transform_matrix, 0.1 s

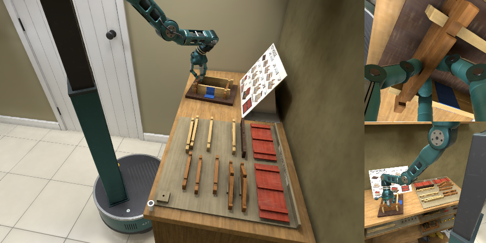R 514 73 93, 7 -5 -100, 73 -67 9, 20, tips 0 -14 152, 18 10 154, -18 10 154. Base. Camera -66 -976 704, 32 72 -62, 91 -41 0
matrix: 0.676 0.733 0.075 0.514 0.737 -0.674 -0.046 0.073 0.016 0.086 -0.996 0.093; gripper: 0.020; thumb: 0.000 -0.014 0.152; index: 0.018 0.010 0.154; middle: -0.018 0.010 0.154
base: 0.000 0.000 0.000

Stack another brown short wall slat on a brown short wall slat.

matrix: 0.676 0.733 0.075 0.513 0.737 -0.674 -0.047 0.073 0.016 0.087 -0.996 0.093; gripper: 0.005; thumb: 0.000 -0.007 0.149; index: 0.016 0.009 0.153; middle: -0.015 0.008 0.153
